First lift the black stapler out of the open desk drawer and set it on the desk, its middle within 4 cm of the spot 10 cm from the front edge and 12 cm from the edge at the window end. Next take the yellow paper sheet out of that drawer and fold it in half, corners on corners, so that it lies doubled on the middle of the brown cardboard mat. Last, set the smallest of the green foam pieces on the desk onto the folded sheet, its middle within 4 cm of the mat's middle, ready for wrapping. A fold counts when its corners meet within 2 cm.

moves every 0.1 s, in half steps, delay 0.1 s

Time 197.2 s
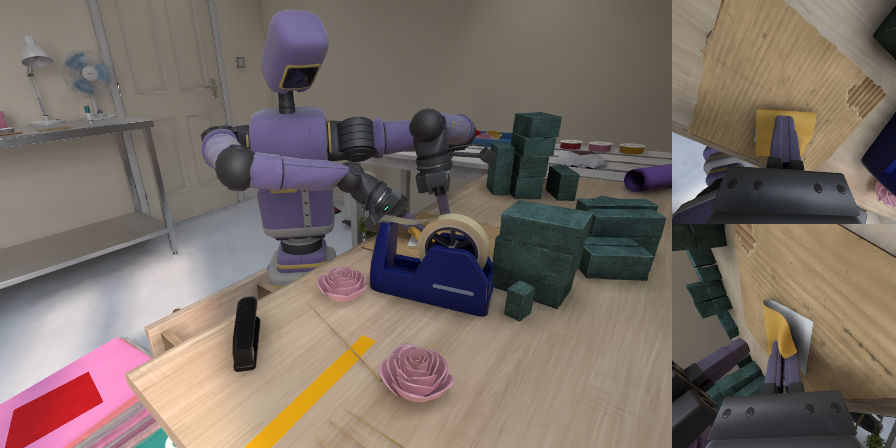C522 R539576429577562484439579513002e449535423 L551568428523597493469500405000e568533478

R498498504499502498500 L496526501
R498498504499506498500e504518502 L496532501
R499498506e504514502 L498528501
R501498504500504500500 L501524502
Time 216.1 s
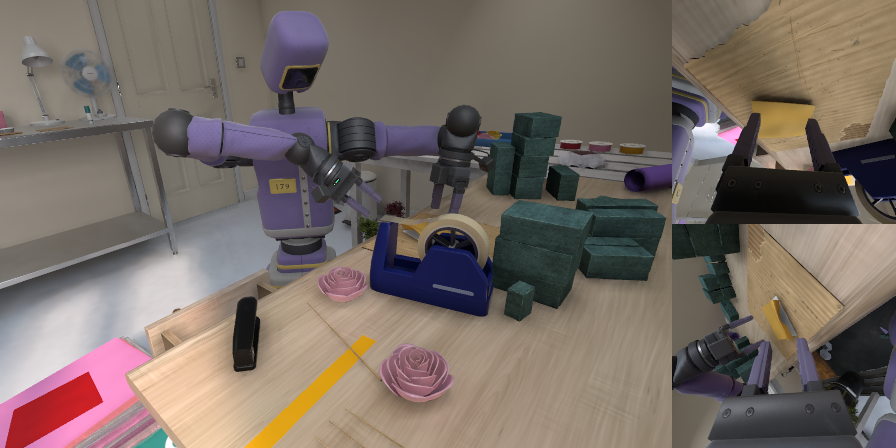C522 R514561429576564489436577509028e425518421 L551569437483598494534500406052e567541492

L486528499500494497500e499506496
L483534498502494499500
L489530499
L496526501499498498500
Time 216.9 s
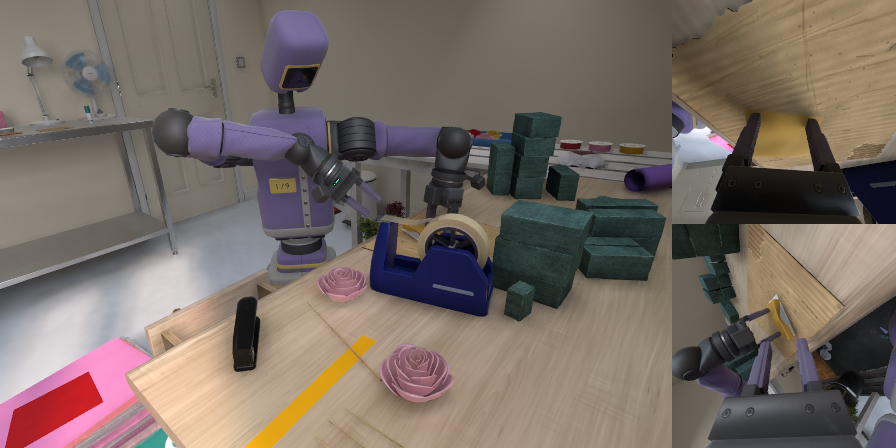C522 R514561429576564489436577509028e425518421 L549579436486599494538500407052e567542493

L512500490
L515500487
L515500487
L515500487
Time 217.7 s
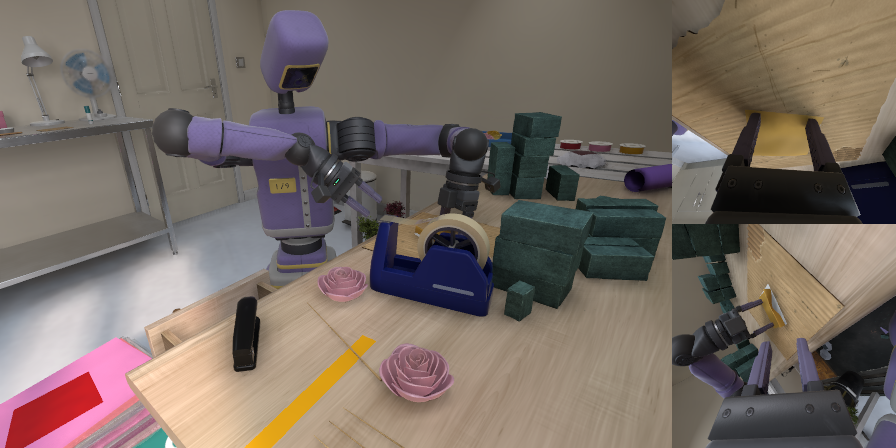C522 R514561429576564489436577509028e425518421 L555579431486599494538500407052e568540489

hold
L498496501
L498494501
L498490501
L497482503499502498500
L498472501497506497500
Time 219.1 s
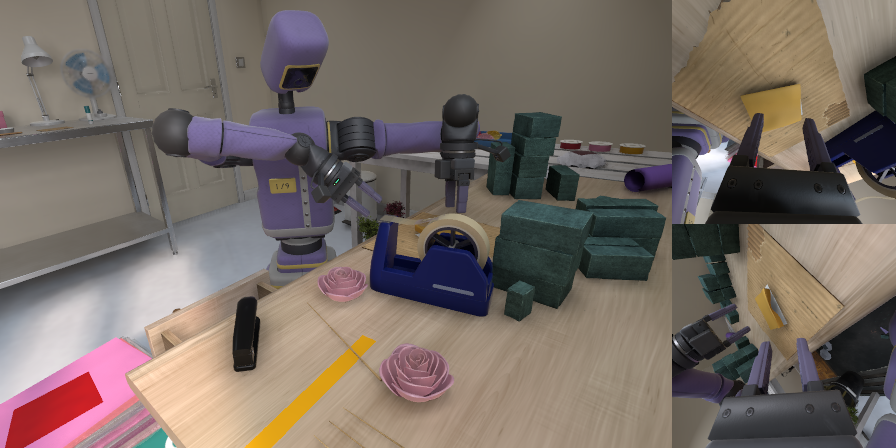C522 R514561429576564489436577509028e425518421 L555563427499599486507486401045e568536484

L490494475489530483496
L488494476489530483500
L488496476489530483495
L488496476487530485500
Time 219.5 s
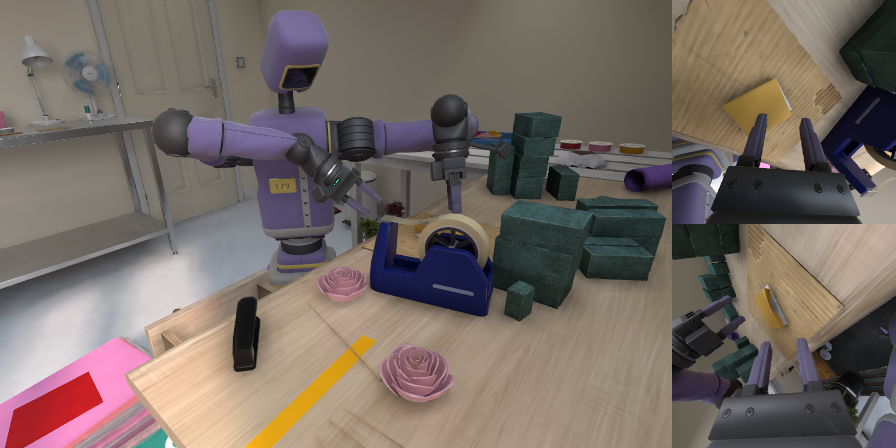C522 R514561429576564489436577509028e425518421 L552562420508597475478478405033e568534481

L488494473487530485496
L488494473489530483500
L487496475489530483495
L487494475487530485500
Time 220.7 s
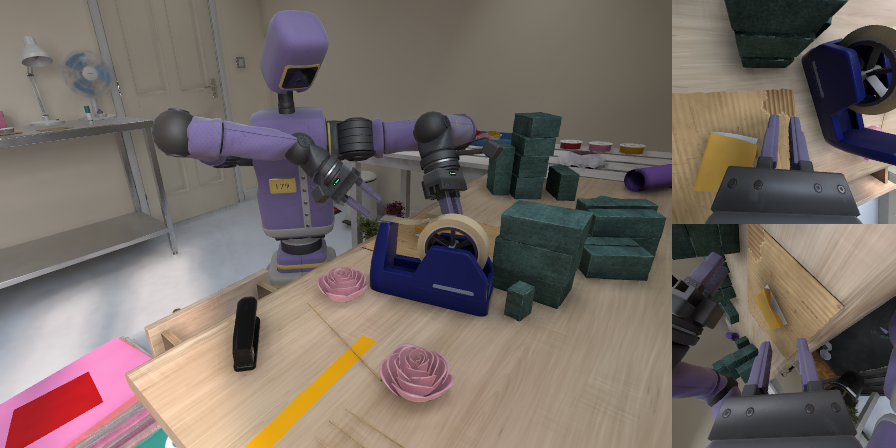C522 R514561429576564489436577509028e425518421 L548563401514582445418478447011e568533476

L500510469489528483500
L500510469489528483500
L499512470487530485494
L497518471489530486500
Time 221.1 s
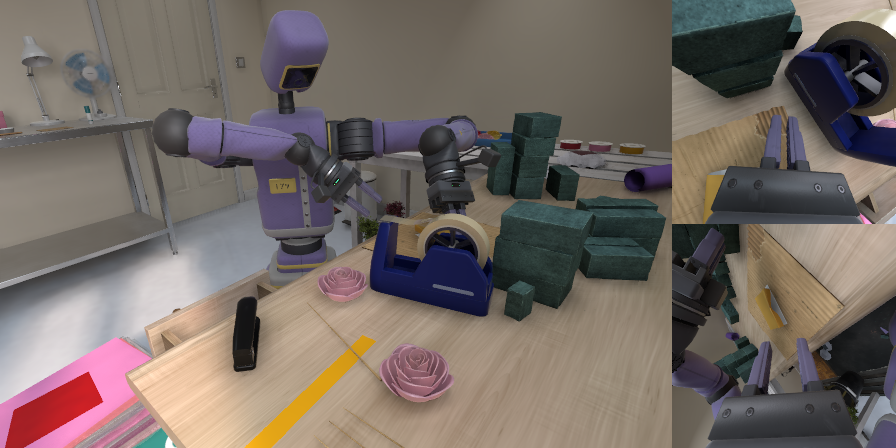C522 R514561429576564489436577509028e425518421 L548566393510576436406486469007e568533474

L497522474489528486500
L497524477489526486500
Re500502500 L493526479490524488500e497496484
L493520482492516491500
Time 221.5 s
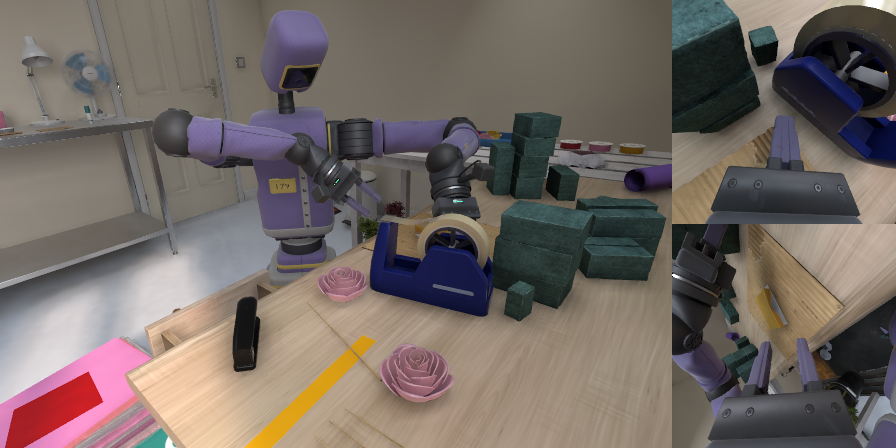C522 R514561429576564489436577509028e425518421 L548571387503570428400495492000e568534473

L493512485496510495500
L491506489
L492500491
L494498492499500498500
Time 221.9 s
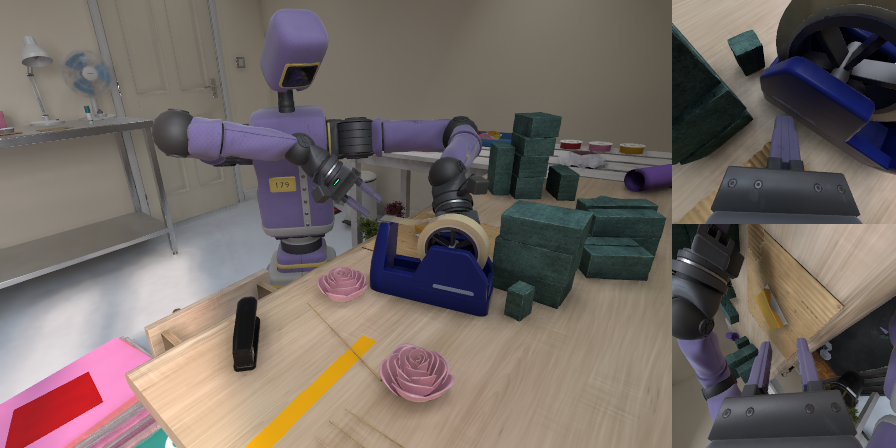C522 R514561429576564489436577509028e425518421 L546574383499567426400500501000e567533470

L495496494
L495498497
L495498497
hold
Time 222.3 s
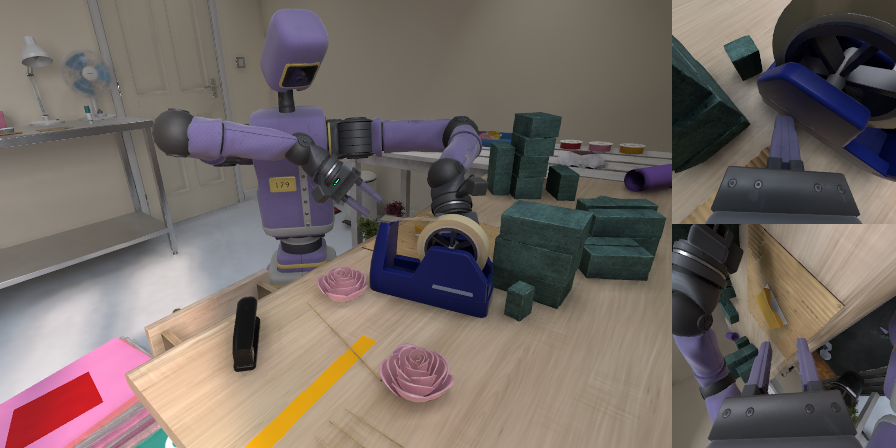C522 R514561429576564489436577509028e425518421 L546574381500567426400500501000e567533468

hold
L496498498
L495498494
L494500489
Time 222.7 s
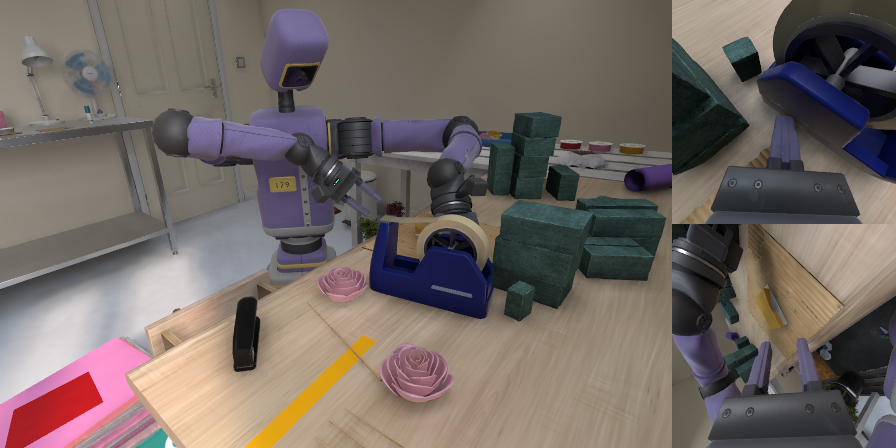C522 R514561429576564489436577509028e425518421 L545574381500567426400500501000e566533467

L491500486
L490498485
L490496485e492490475
L489496486e492488475
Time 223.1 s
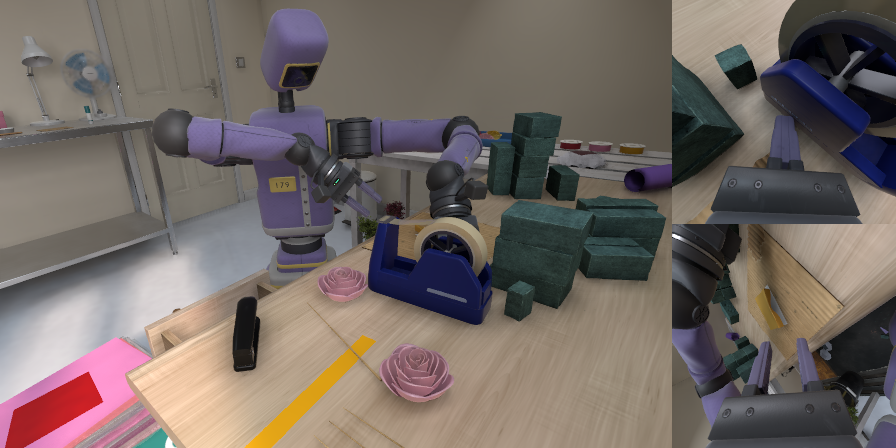C522 R514561429576564489436577509028e425518421 L544574377500567426400500501000e565532464

L490496488
L492498491
L493498495
L494498499
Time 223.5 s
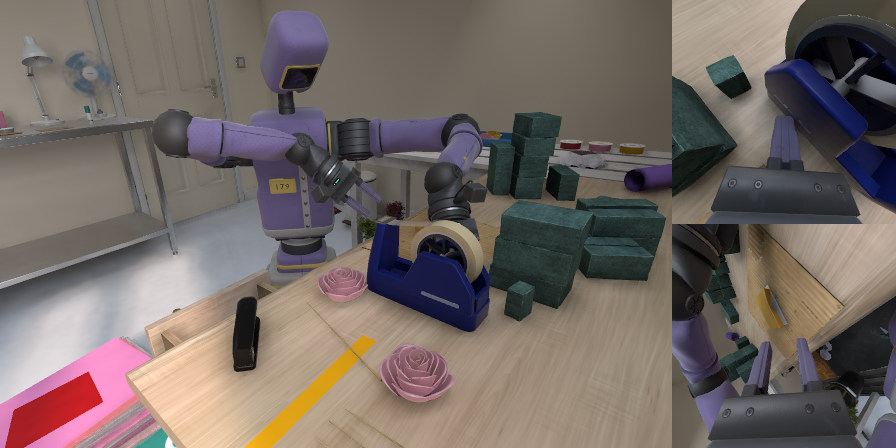C522 R514561429576564489436577509028e425518421 L542574374500567426400500501000e564531460

hold
hold
hold
L498492504
L501486507
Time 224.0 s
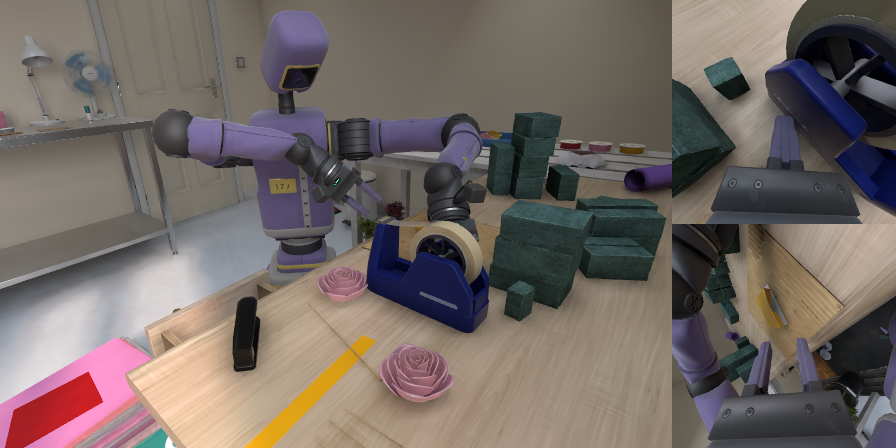C522 R514561429576564490436577509028e425518421 L542574374500567426400500501000e564530460

L505474512501498502500
L507466512504494502510
L509462508508486501506
L509464505513480503507
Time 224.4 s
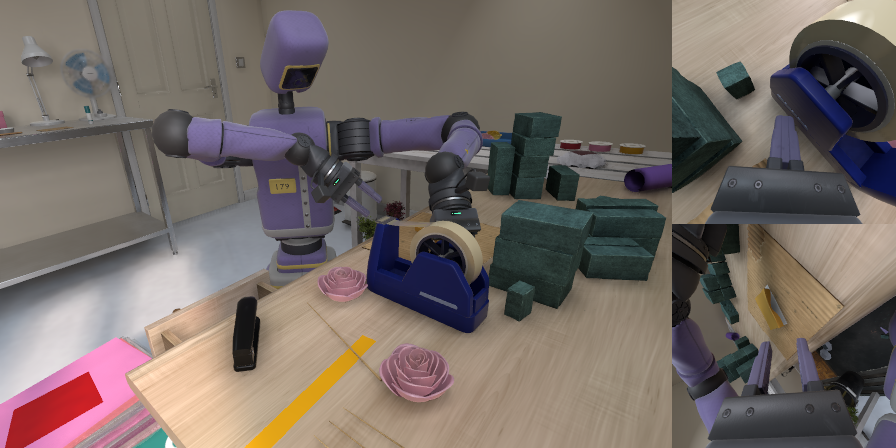C522 R514561429576564489436577509028e425518421 L543569375500568427400499499000e564529462

L508466504517476504500
L508466501518472503500
L508468501518470503505
L510470497519470505512
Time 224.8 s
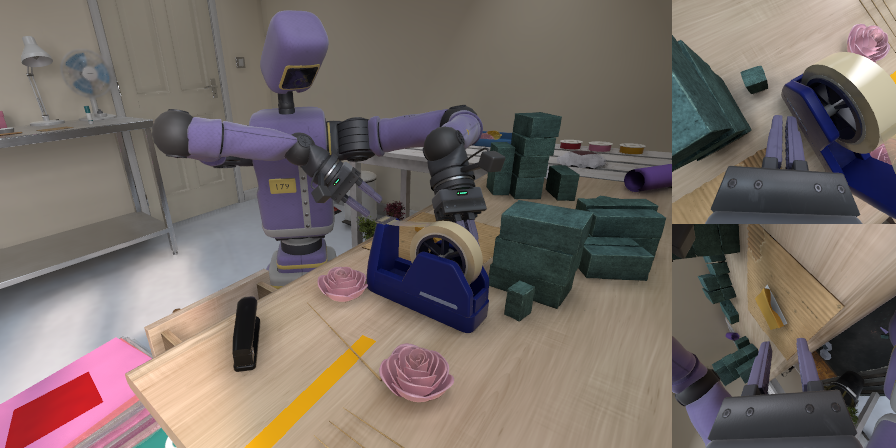C522 R514561429576564489436577509028e425518421 L546562375511576436402498481004e562525458

L517480489519470505500
L522490479518470503511
L525498474518472503500
L526502471517472504511
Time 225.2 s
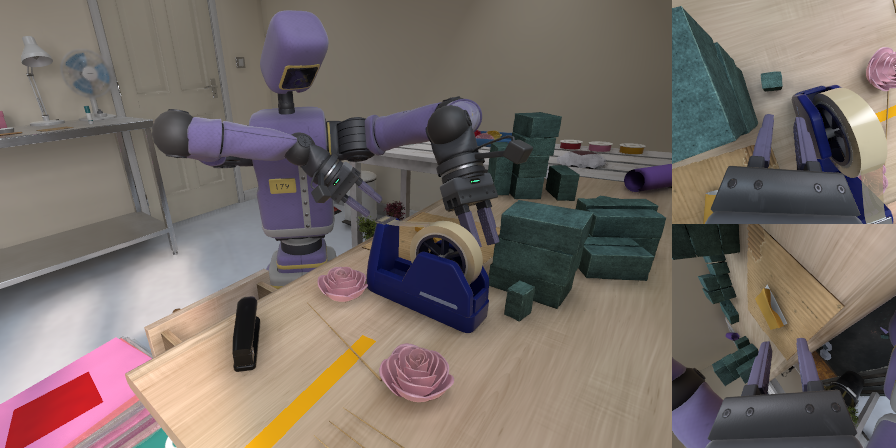C522 R514561429576564489436577509028e425518421 L550558372521585452409499458027e556520449

L527502470517472504500
L524502473515474503504
L516502482511480501500
L511500491507488499500
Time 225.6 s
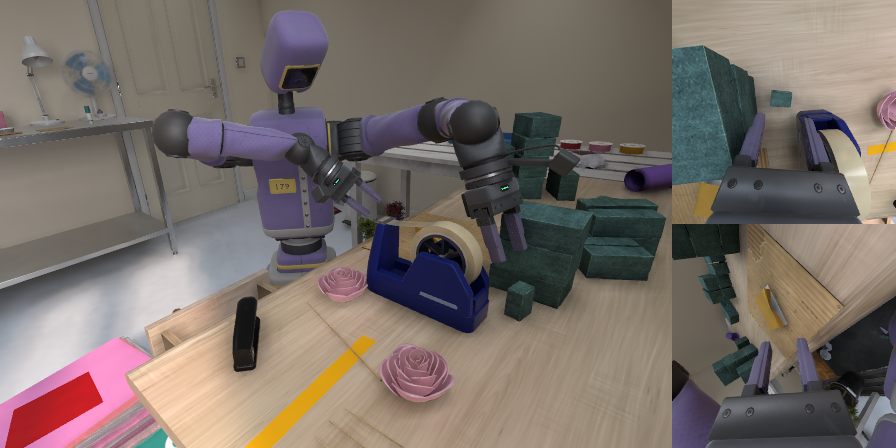C522 R514561428576564489436577509028e425518421 L556558365525592470420502440042e544520437

L504500499502494499500
hold
hold
hold
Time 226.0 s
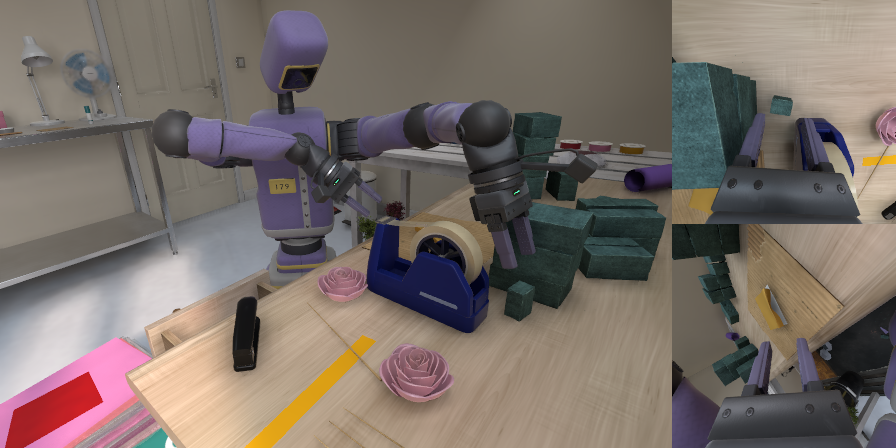C522 R514561429576564489436577509028e425518421 L558559363526593474424504436042e538521432

hold
hold
L496498508
L496500511
hold
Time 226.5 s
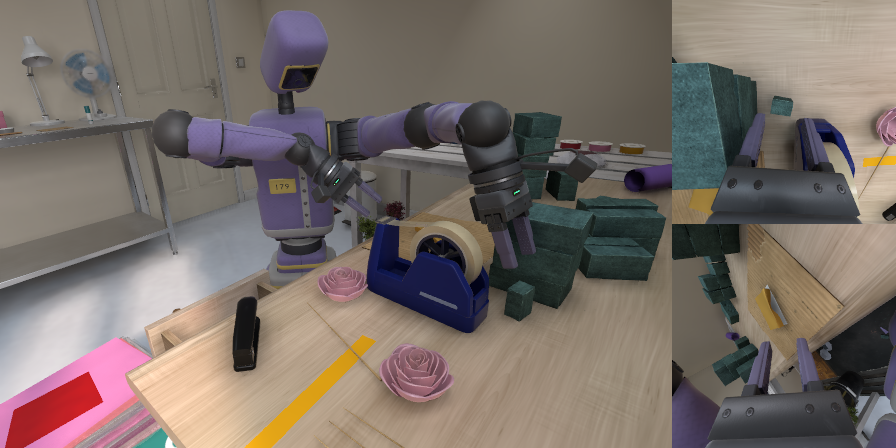C522 R514561429576564489436577509028e425518421 L558559363527593474424504436042e538521432

hold
hold
L498506507500498500500
L499516506500496503503
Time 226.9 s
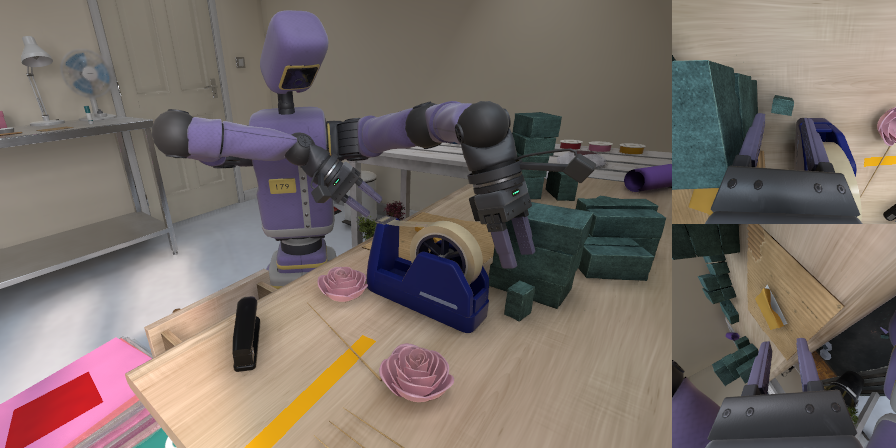C522 R514561429576564489436577509028e425518421 L558559364527593474424504436042e539521433

L503528503500496503500
L505538503498496501500
L504536505498496501500
L501528504498496501500
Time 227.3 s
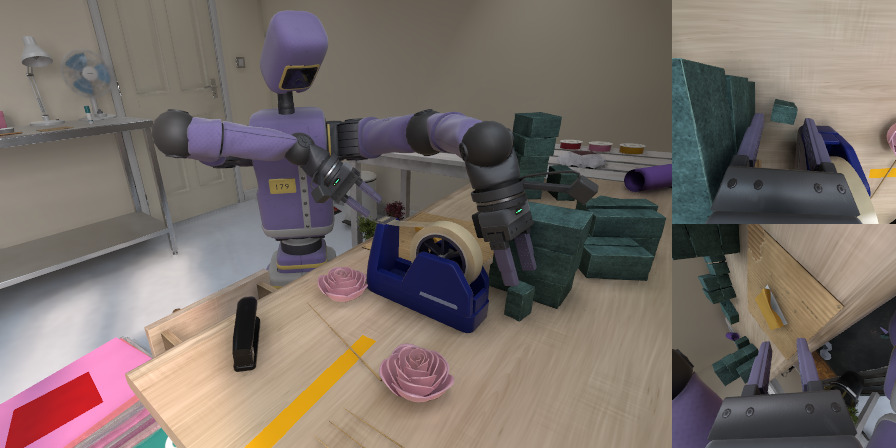C522 R514561429576564489436577509028e425518421 L559567363526593475426502433045e540525432

L500522503
L500520503
L499514506
L498508507
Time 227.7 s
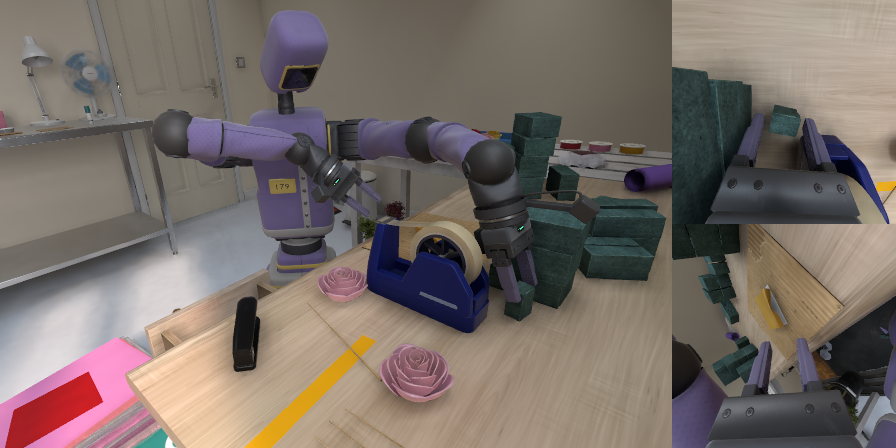C522 R514561429576564489436577509028e425518421 L560572362525593475427502432045e539528431

hold
L495500507
L495498507500500500497
hold
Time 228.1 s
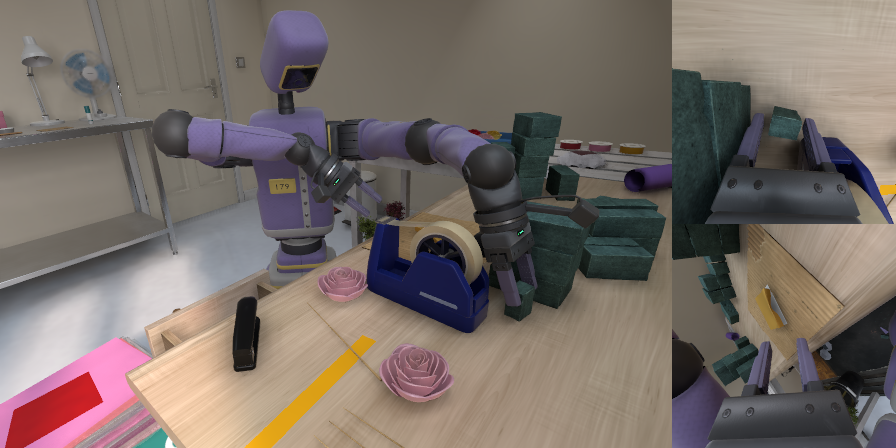C522 R514561429576564489436577509028e425518421 L560573362526593474427501432045e539528431

hold
L496498508499500498497
hold
L496498508500500500497
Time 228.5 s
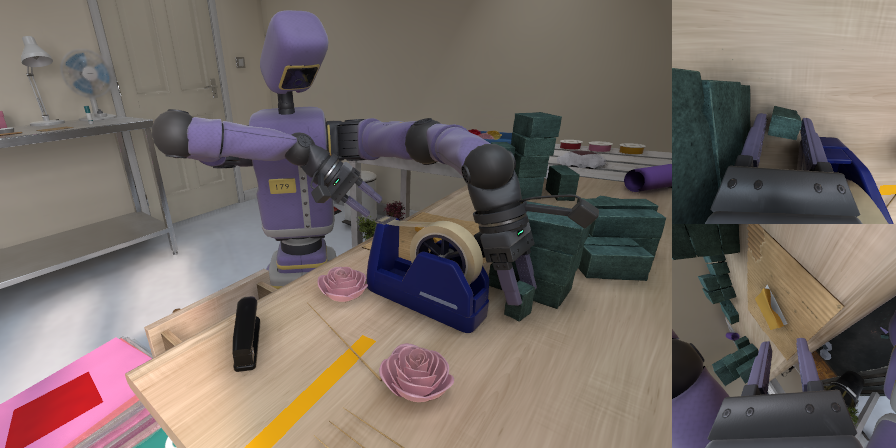C522 R514561429576564489436577509028e425518421 L560573362526593474427502432039e539528431

hold
L495498507500500500497
hold
L496498508500500500497
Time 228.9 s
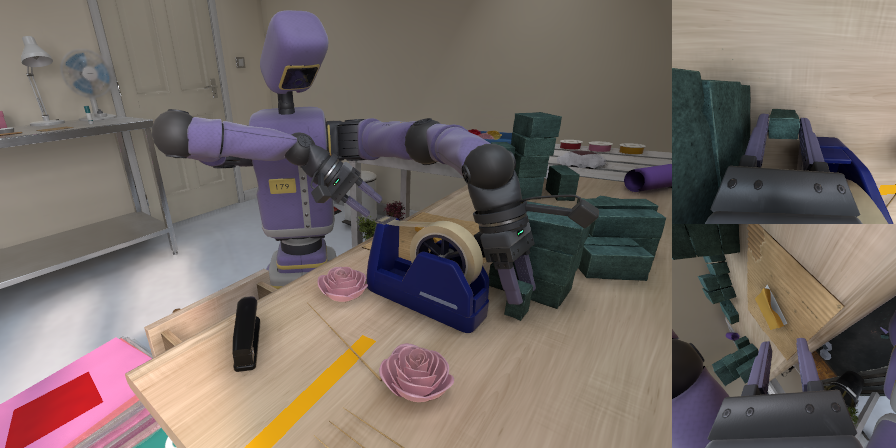C522 R514561429576564489436577509028e425518421 L560573362526593475427502432033e539528431

hold
L496498508498500501497
hold
hold
